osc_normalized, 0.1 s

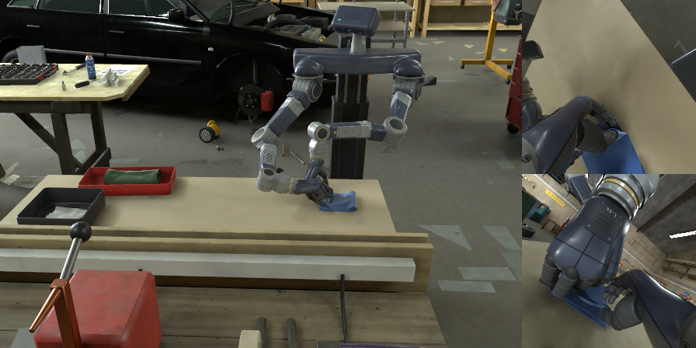R 547 -149 850, 0 62 -78, 0 78 62, 15, tips 15 32 125, 24 62 125, 6 61 126, -10 40 66, -21 39 60. L 447 -147 848, 3 60 -80, -17 79 59, 5, tips 15 -39 123, 23 -59 125, 6 -59 125, -10 -41 60, -22 -40 55. Base. Camera 2217 -292 1744, -90 -5 -43, -5 100 -1

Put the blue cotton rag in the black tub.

[-0.002, 0.011, 0.001, 0.000, 0.000, 0.000, 0.70, 0.000, 0.000, 0.000, 0.000, 0.000, 0.000, 0.000, 0.000, 0.000, 0.000, 0.000, 0.000, 0.000, 0.000, 0.000, -0.003, 0.011, 0.001, 0.000, 0.000, 0.000, 0.87, 0.000, 0.000, 0.000, 0.000, 0.000, 0.000, 0.000, 0.000, 0.000, -0.001, 0.001, 0.006, 0.000, 0.000, 0.000, 0.000, 0.000, 0.000]
